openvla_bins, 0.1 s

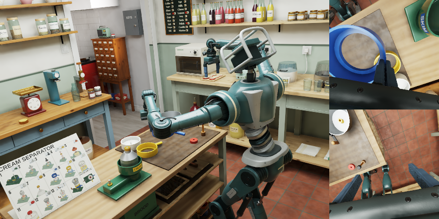R 331 -251 1944, 10 93 35, 77 -29 57, 110. L -73 115 1617, 9 93 36, -98 15 -14, 2. Base. Camera 870, -10 -93 -35

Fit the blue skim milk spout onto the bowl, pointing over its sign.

128 128 128 128 128 128 255 122 129 118 127 115 123 0 128 128 128
